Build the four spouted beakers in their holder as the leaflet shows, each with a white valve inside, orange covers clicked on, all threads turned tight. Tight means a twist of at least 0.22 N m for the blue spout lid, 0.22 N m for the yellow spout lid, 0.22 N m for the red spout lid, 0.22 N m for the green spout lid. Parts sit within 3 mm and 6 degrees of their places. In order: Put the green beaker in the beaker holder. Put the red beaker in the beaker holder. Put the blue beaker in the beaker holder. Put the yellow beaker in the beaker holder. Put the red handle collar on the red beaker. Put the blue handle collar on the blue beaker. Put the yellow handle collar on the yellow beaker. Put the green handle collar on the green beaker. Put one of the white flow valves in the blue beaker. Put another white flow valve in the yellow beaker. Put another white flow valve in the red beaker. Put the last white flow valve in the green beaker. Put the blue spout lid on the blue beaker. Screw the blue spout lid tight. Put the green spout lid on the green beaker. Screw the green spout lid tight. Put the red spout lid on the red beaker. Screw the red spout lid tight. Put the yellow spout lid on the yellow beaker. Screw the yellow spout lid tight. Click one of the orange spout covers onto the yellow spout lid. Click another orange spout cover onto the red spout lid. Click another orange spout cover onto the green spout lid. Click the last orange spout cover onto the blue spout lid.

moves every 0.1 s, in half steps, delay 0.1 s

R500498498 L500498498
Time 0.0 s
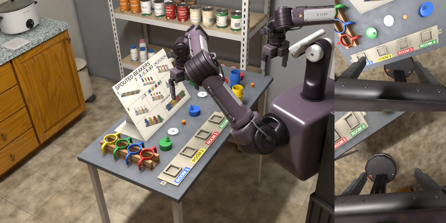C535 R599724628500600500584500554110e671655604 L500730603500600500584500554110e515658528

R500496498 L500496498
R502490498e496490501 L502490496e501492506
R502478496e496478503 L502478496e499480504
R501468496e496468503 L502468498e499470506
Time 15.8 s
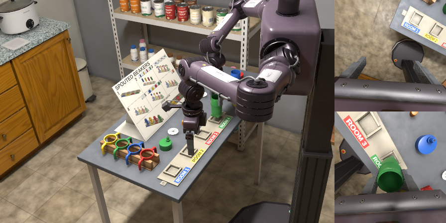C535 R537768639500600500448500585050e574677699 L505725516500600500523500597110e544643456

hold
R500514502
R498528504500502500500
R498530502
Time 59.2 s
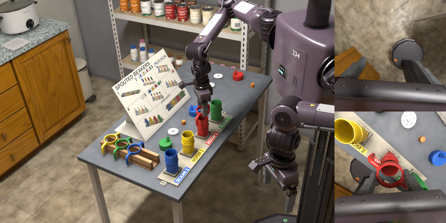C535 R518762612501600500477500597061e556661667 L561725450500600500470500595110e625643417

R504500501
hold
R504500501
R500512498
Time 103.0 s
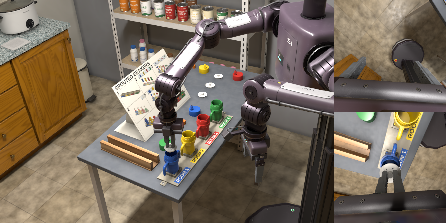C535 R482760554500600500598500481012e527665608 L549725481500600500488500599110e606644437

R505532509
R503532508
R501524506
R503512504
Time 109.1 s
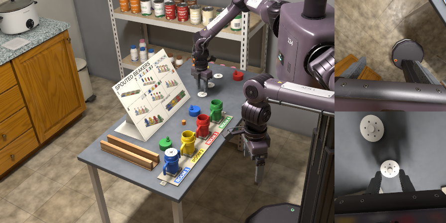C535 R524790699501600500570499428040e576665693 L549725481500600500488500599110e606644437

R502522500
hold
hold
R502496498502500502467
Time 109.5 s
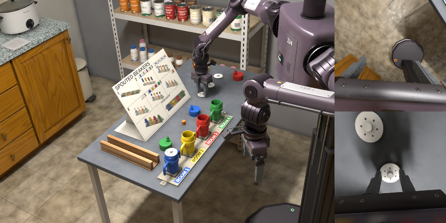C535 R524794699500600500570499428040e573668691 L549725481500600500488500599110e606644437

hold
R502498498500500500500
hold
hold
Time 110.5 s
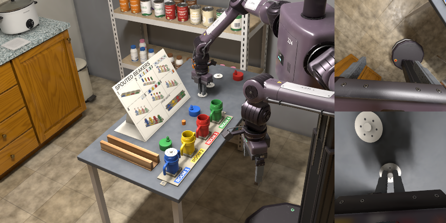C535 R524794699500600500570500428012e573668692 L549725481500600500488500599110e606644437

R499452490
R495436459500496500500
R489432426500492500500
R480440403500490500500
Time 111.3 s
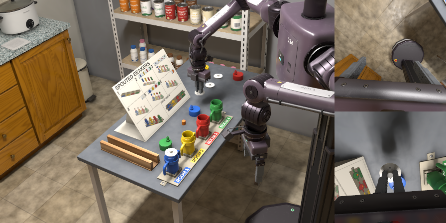C535 R517774669500600500578500437012e573662692 L549725481500600500488500599110e606644437

R481470383500484500500
R479470382498482500500
R479470382498482500500
R479470382500482500500
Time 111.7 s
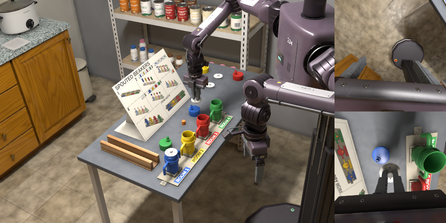C535 R512767643500600500585500448012e559663685 L549725481500600500488500599110e606644437

R477470382500482500500e421490440
R477470382500484500500
R478470384500484500500
R479470382498484500500
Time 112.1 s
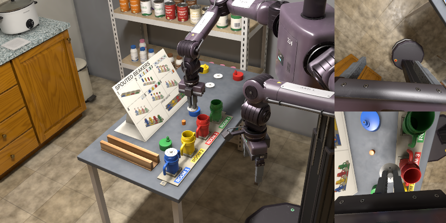C535 R507762620500600500591500458012e546661674 L549725481500600500488500599110e606644437

R478474384498486500500
R478484386500488500500
R479494393500490502500
R486510422500492502500
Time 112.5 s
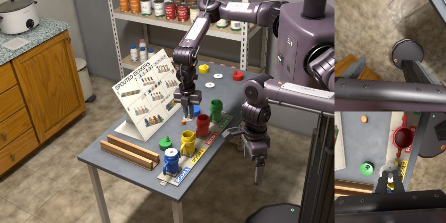C535 R501757591500600500595500469012e531661650 L549725481500600500488500599110e606644437

R493524457500494500500
R500520486
hold
R501498506498500502500
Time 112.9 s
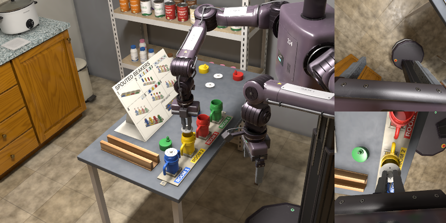C535 R500760582501600501596500472012e529663644 L549725480500600500488500599110e606644437

hold
hold
hold
hold
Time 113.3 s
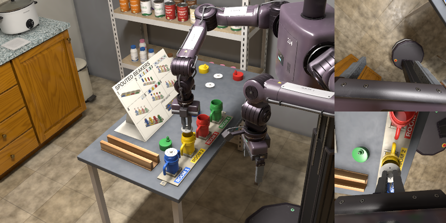C535 R500760583500600500596500472012e529663645 L549725481500600500488500599110e606644437

hold
R501498506
hold
hold
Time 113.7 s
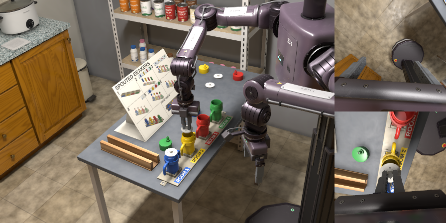C535 R499760583500600500596500472012e529663645 L549725480500600500488500599110e606644437

hold
R506518503
R508536503
R506536503e496512485
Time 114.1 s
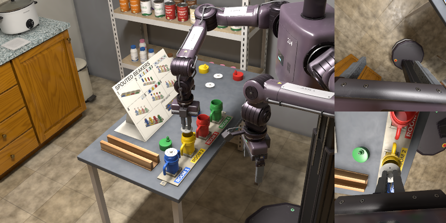C535 R500763583500600500596500473012e529665645 L549725480500600500488500599110e606644437

R502526502e496508485
R502512502
hold
hold
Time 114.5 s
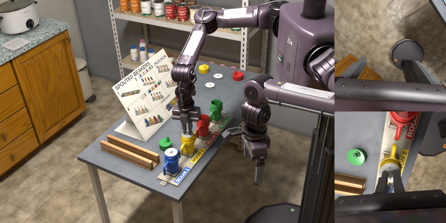C535 R500768583500600500596500472012e529666644 L549725480500600500488500599110e606644437

R502502502500500500515
hold
hold
hold
hold
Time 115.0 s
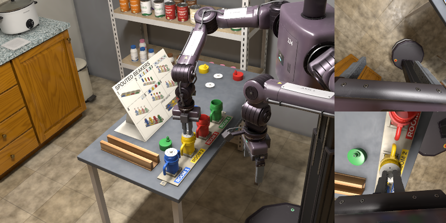C535 R500768583500600500596500472014e529666643 L549725480500600500488500599110e606644437

hold
hold
hold
R503476506500500500513
R506456517500502500500
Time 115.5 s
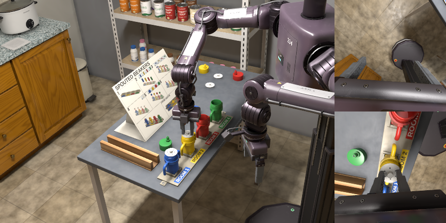C535 R500768583500600500596500472027e529666643 L549725480500600500488500599110e606644437

R515460556500508500500
R528478598500512500500
R531496621500516500500
R533510625500520500500
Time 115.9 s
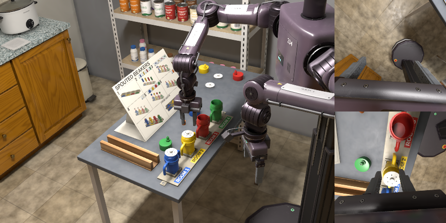C535 R503761594500600500595500468040e533662656 L549725480500600500488500599110e606644437

R535518623500520500500
R535520621500522500500
R533518621500524500500
R533518621500524500500
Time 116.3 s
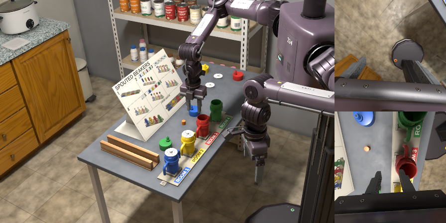C535 R511765625500600500587500451040e553663680 L549725481500600500488500599110e606644437

R533518621500524500500
R533518623500526500500
R533518623500526500500
R533518621500526500500
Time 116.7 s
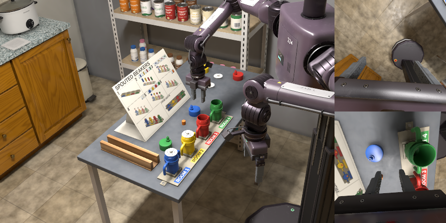C535 R517768648500600500578500437040e568663689 L549725481500600500488500599110e606644437

R531518621500526500500
R531518619500526500500
R533518619502524500500
R533516621502524500500
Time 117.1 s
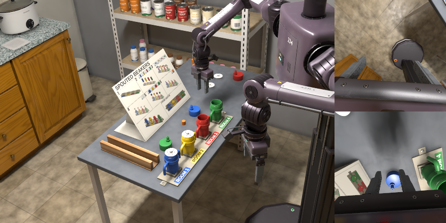C535 R525773679500600499562500421040e585662695 L549725481500600500488500599110e606644437

R533516621500522500500
R533518619500520500500
R532520617502520500500
R531522609502518500500
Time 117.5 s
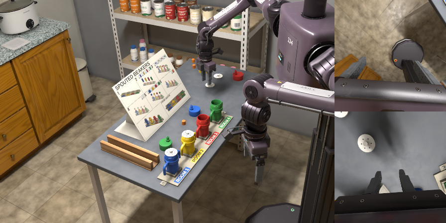C535 R532778706500600500548500412040e589661696 L549725481500600500488500599110e606643437

R522522581500512500500
R516522550500506500500
R507514521
R503502504
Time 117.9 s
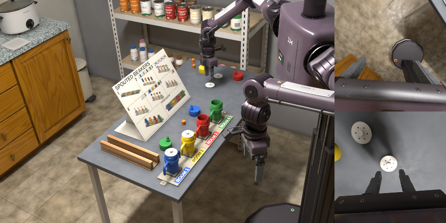C535 R535782721500600499541499409040e586663696 L549725481500600500488500599110e606643437

hold
hold
hold
hold
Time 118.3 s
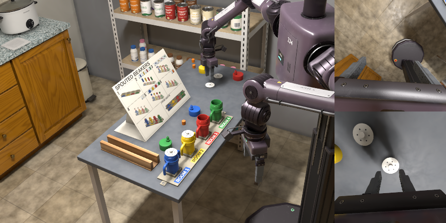C535 R536783722500600500541500409040e586663696 L549725481500600500488500599110e606643437

hold
R502498496
R503498494
R502498496
hold
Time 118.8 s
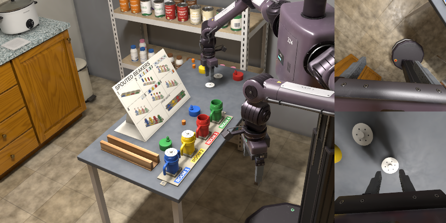C535 R536783721500600500541500409040e586663696 L549725481500600500488500599110e606643437

hold
R504524499
R504548501
R504550501
R502540498
